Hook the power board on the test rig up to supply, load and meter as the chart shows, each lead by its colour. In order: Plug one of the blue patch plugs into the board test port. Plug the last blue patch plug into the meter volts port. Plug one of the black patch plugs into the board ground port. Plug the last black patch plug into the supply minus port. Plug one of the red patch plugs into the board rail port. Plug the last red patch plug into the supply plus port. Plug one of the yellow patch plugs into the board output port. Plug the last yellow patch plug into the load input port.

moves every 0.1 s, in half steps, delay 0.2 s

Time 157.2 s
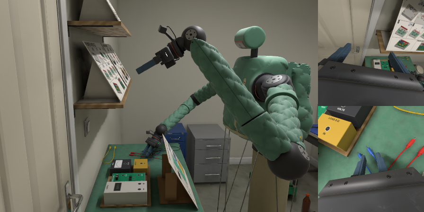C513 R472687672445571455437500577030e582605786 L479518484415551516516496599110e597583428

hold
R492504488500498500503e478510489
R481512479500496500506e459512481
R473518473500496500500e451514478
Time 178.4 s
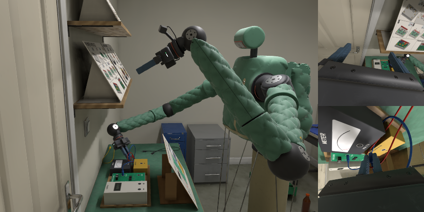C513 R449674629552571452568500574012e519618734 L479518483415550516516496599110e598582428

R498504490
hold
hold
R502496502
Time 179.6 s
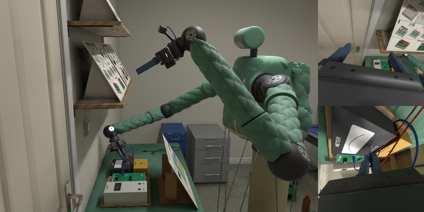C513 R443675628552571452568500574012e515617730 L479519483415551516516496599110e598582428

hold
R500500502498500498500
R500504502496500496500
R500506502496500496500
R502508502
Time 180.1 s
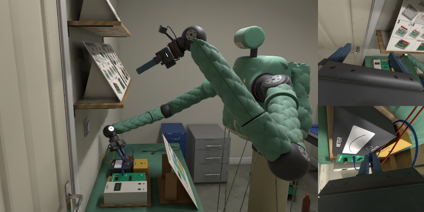C513 R443675628552570452568500574012e515618729 L479518483415550516516496599110e598582428

R502508502
R502512502
R502516502
R502520502
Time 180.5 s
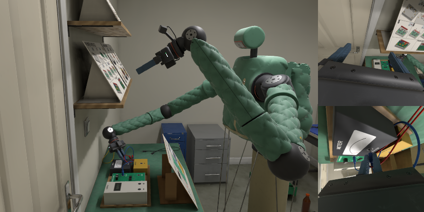C513 R442676628554568450568500574012e515619728 L479518483415550516516496599110e598582428

R502514502
R502514502
R502514502
R502510502
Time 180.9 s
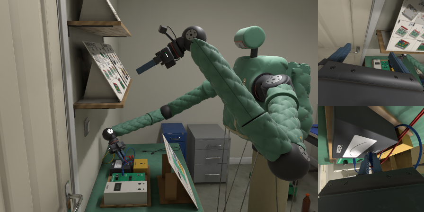C513 R443679628554568451567500574012e516620727 L479519483415550516516496599110e598583428

R502508502
R502504502
R502500502
R502496502
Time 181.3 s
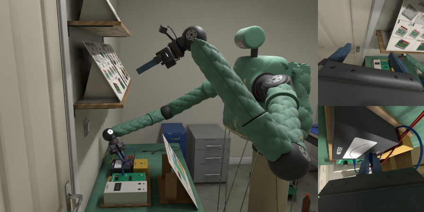C513 R443679628554568451567500574012e516620727 L479518483415550516516496599110e598583428

hold
hold
R504496502500500500500
hold
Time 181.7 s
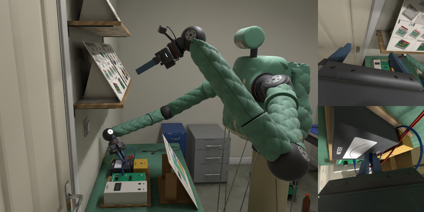C513 R443679628554569451568500574012e516620728 L479519483415551516516496599110e598582428

hold
hold
R504496502500500500518
hold
hold
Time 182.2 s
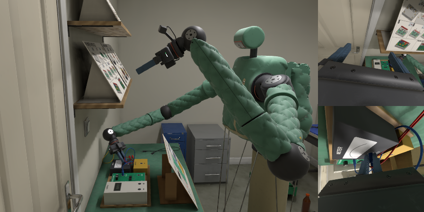C513 R443679628553569451568500574012e516620728 L479518483415551516516496599110e598582428

hold
hold
R496494504500500502500
R490486508502500504500
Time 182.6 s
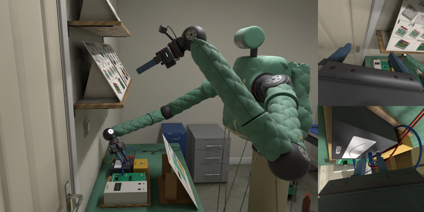C513 R443679628554569451568500574030e516620728 L479518483415550516516496599110e598582428

R483472519508500510500
R477460527512500514500
R475446537517498519500
R479434543523496525500
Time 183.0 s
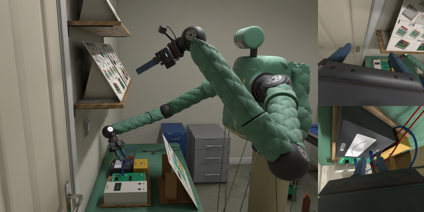C513 R439674631549574455568500574030e515616730 L479518483415550516516496599110e598582428

R490432544527494531500
R503440544527492533500
R525456539529492535500
R547476534529494537500
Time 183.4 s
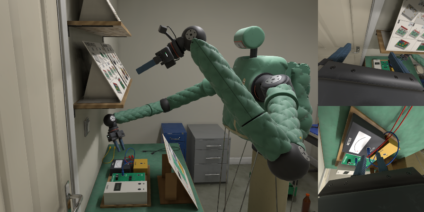C513 R437661640533590472564500576030e514605740 L479518483415550516516496599110e598582428

R561490532531496539500e520468547
R567494532529496537500
R567494540525490535500
R566496556523484533500
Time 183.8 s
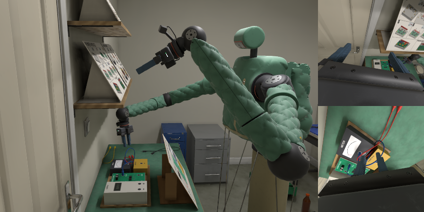C513 R448658647507600494562500579030e520597752 L479518483415550516516496599110e598582428

R561498576521480529500
R561498594517474525500
R560498602513470524500
R558496602511470524500
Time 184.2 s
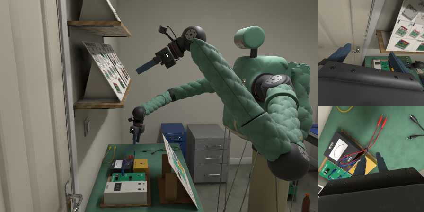C513 R462658662483598509549500587030e532589768 L479518483415550516516496599110e598583428

R557496600511470524500
R555496598509470526500
R549508590507470526500
R539522583507470526500
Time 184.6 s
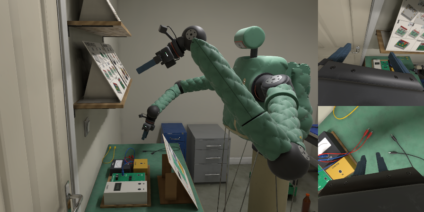C513 R474658684463592510528500596030e552574785 L479518484415550516516496599110e597583428

R522540571505472524500
R508558560503474522500
R500570550501476522500
R498572548499476522500
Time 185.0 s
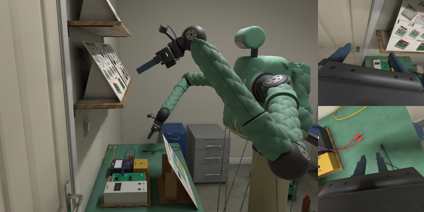C513 R479666699446584504507500600030e566562793 L479518484415550516516496599110e597583428

R498570548499476522500
R500566546499476522500
R503554536499482518500
R503536524498488512500
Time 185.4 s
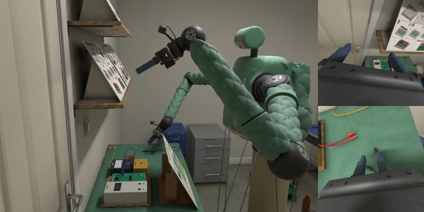C513 R478682709434575493490500599030e570562795 L479518484415551516516496599110e597583428

R502516510498492506500
hold
R502498500
hold
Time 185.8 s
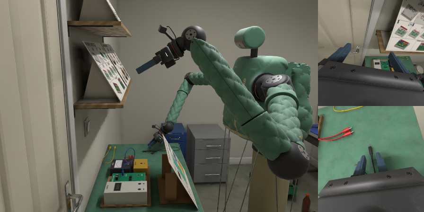C513 R478687713430571488483500599030e571563795 L479518484415551516516496599110e597583428

hold
R494502498
R484510495
R474516491500498500500
R468522491
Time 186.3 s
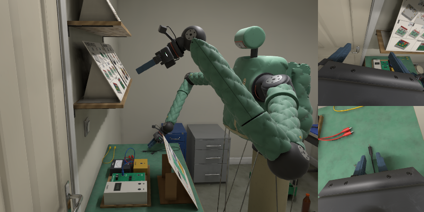C513 R477688713430571488483500599030e570564794 L479518484415551516516496599110e597583428

R472522493
R482520495502498500500
R490514496
R496510498
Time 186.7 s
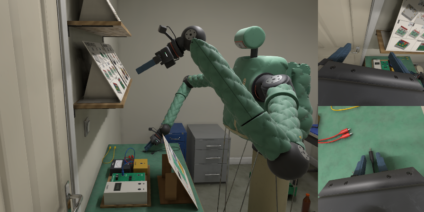C513 R470694711431571487482500598030e567570792 L479518484415551516516496599110e597583428

R500504498
hold
hold
R502498500500500502470
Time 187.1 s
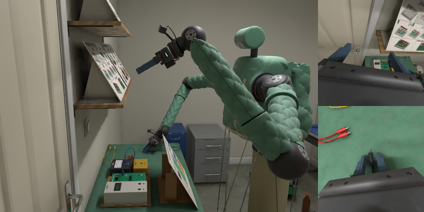C513 R469696711431571487481500598030e566572792 L479518484415551516516496599110e597583428

hold
hold
hold
hold
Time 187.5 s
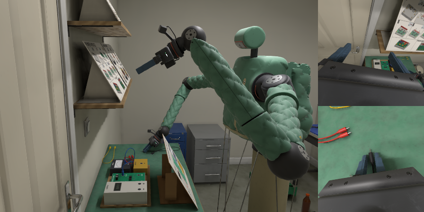C513 R469696711430570487481500598012e566572792 L479518484415551516516496599110e597583428

hold
R502484500
R500466498500502498500
R494442486500508492500
R487424470502516486500
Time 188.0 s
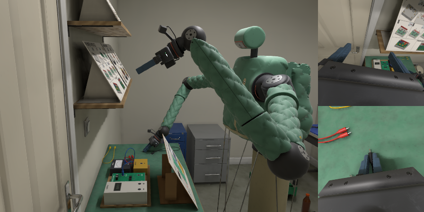C513 R469694711430571487481500598012e566570792 L479518484415551516516496599110e597583428

R478410453503524480500
R474406441503530474500
R474406435501532468500e443518472
R474406431499534468500
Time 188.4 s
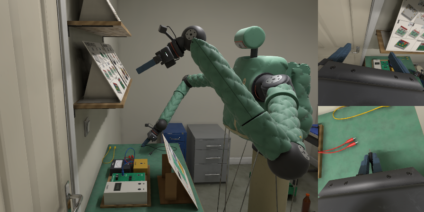C513 R465678704438578497495500600012e563568791 L479518484415551516516496599110e597583428

R476414427497534468500
R483426419495536468500
R493450402493538468500
R504474388491540468500
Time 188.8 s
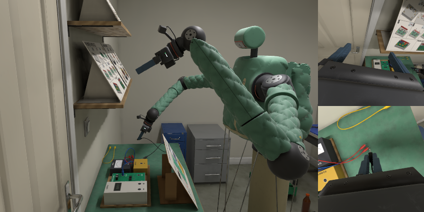C513 R459660689458591508520501598012e549574784 L479518484415551516516496599110e597583428

R510490378487542468500
R514496369485542468500
R514500371483540471500e419560405
R513498367481542473500
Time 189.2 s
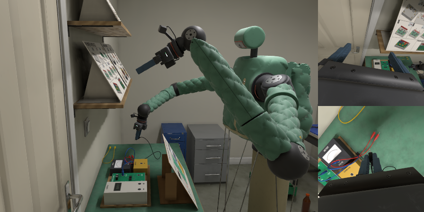C513 R460656666483598508548501588012e531587767 L479518484415551516516496599110e597582428

R514496371479542475500
R513496365475542477500
R511496368473540479500
R509498368471540481500
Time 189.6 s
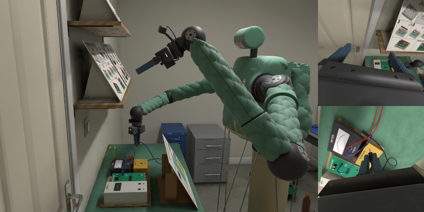C513 R462656637504600496572500569012e519599749 L479518483415551516516496599110e598582428

R507496366469542483500
R507496366469542483500
R508500376468540487500e492556432
R508506380466540489500
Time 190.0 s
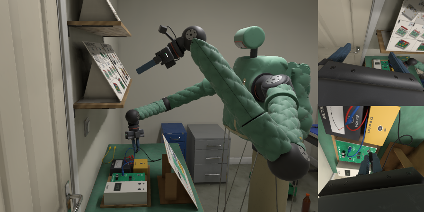C513 R463655608513595473590500544012e514611734 L479518483415551516516496599110e598582428

R513528402462536491500
R516546429460532493500
R518562453462528495500
R515566469468522499500
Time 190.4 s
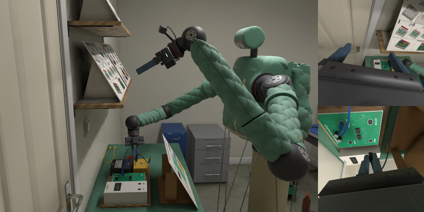C513 R465659584510584447598499518012e519625726 L479519483415550516516496599110e597582428

R509564484478512501500
R506558494488506500500
R502542502
R502526502
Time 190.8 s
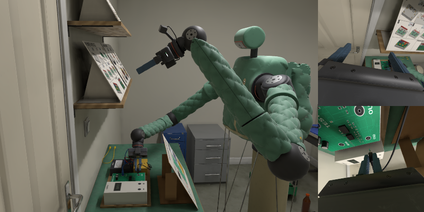C513 R468673578504572430600499505012e528636726 L479518483415550516516496599110e598582428

R502512504
hold
hold
hold
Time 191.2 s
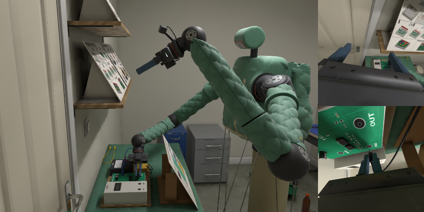C513 R468678578503571430600500505012e530637726 L479519483415550516516496599110e597583428

hold
hold
hold
hold
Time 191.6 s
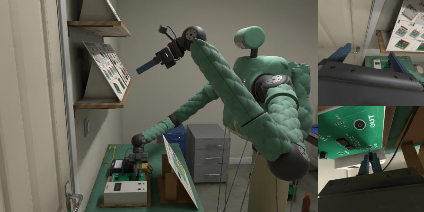C513 R468678578503571430600500505012e530637726 L479518483415550516516496599110e597583428

hold
R500498504
R500504504
R502508502
